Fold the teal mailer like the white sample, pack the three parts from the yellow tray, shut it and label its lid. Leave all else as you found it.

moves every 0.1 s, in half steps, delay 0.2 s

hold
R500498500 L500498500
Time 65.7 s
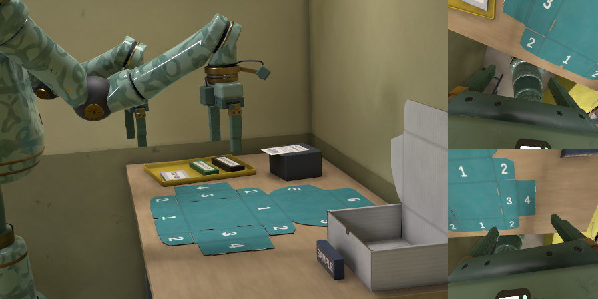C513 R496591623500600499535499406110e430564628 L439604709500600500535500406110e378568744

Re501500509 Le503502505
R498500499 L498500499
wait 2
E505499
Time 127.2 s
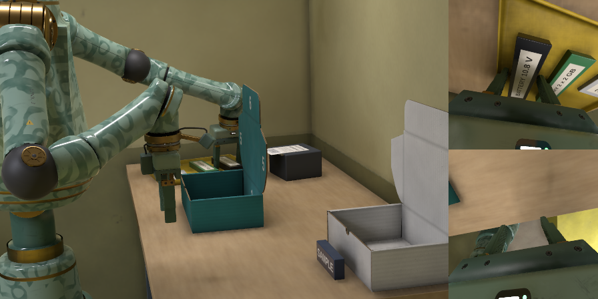C513 R467618594499600500519500402069e418581544 L494641788490597522408499462060e432562767

L500500500
L500500500500500500496
hold
L498500499500500500496
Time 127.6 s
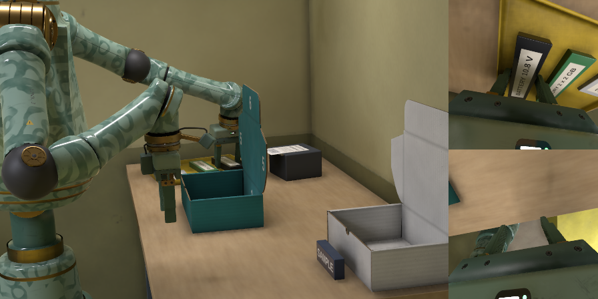C513 R467618594499600500519500402069e418581544 L494641788490597522408499462052e433562767

hold
L498500499500500500496
hold
L500496500
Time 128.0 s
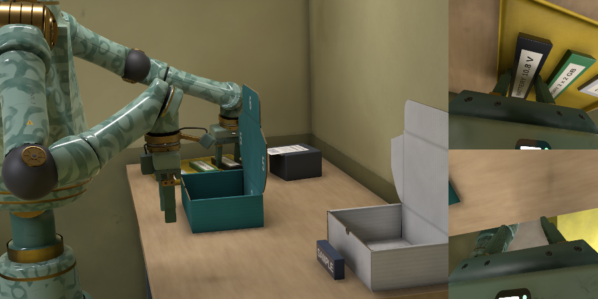C513 R467618594499600500519500402069e418581544 L494641788490597522408499462046e432562767

L500482500
L500464500
L498442504
L497432505
L497452505
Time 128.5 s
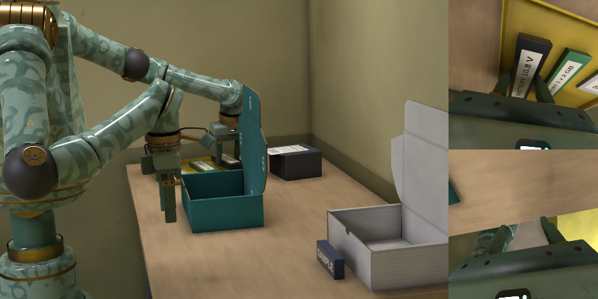C513 R467618594499600500519500402069e418581544 L494638788490597522408499462046e431560769

L497480501
hold
hold
hold
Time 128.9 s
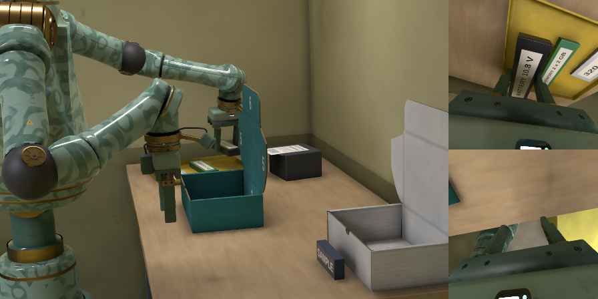C513 R467618594499600500519500402069e418581544 L494628789490597522408499462046e429557774

L500498500
L501476485
L502438458500504500500
L495424429500506500500e487466525
L481436404500506500500
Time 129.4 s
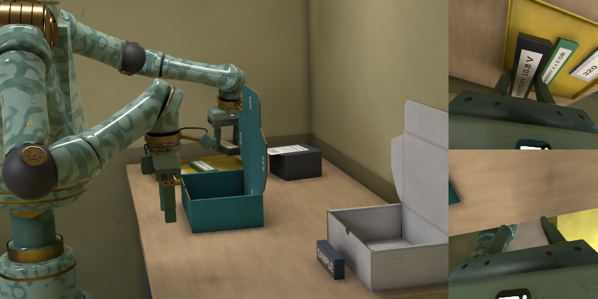C513 R467618594499600500519500402069e418581544 L494627788490597522408499462046e429556774

L466462389499506502500
L457482380499508502500
L454492374499510502500
L456496370499510502500
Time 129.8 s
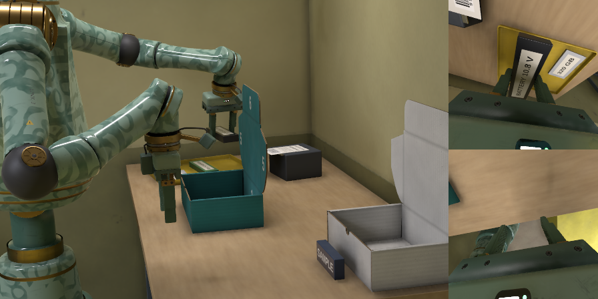C513 R467618594499600500519500402069e418581544 L491614770492597523406500466046e426551778

L468498368499508502500
L484500367499508502500
L501500367497510501500
L513498364498512499500
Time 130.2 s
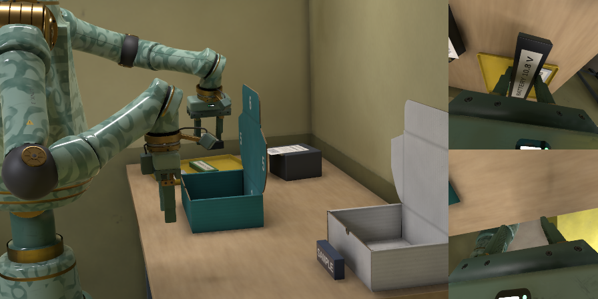C513 R467618594499600500519500402069e418581544 L482614743493597524404500472046e430552775

L522498365500510500500
L525500368500508500500
L529504373499508497500e552514394
L532510376499506497500
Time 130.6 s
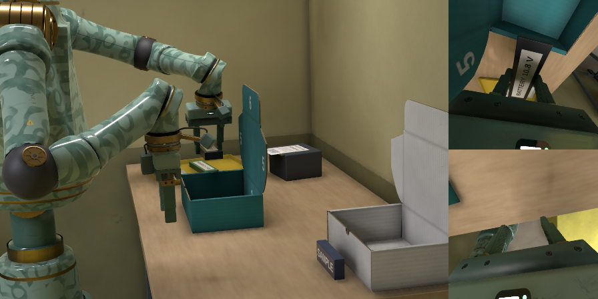C513 R467618594499600500519500402069e419581544 L484614715494597524402499479046e444553759

L533528391499504493500
L536550415500504487500
L530564448500502487500
L518568478
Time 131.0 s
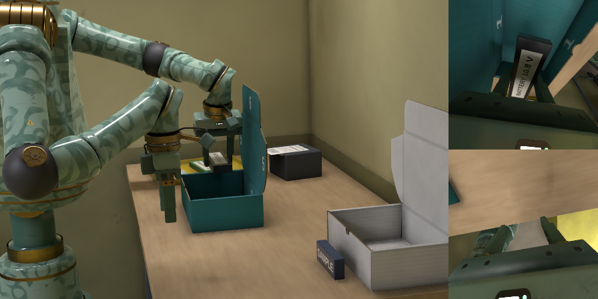C513 R467618594499600500519500402069e419581544 L491617689496597524401501483046e453556736

L507568499
L503568504
L500558504
L499540502
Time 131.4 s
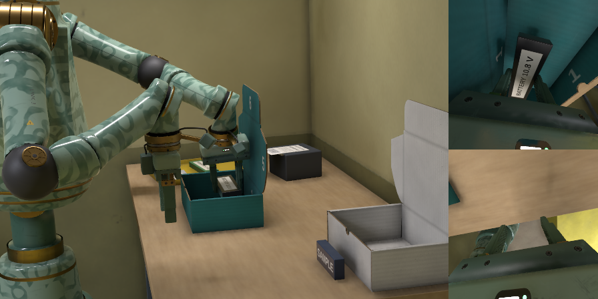C513 R467618594499600500519500402069e419581544 L495631682502597525401506484046e451564725

L500524504501500498510
L498510504500500500506
L499502502
hold
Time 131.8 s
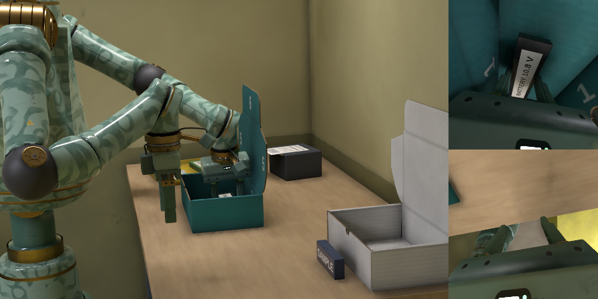C513 R467618594499600500519500402069e419581544 L495641682502597525401506484046e449568722

hold
hold
hold
hold
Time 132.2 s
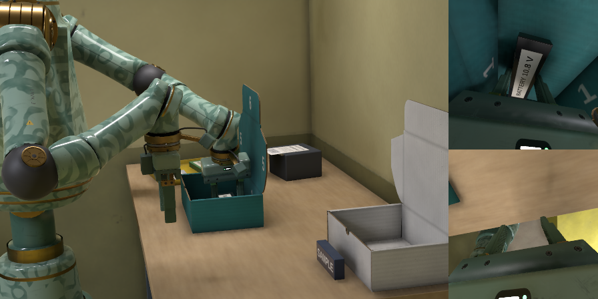C513 R467618594499600500519500402069e418581544 L495641682502597525401506484052e449568722

hold
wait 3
L498500504
hold
hold
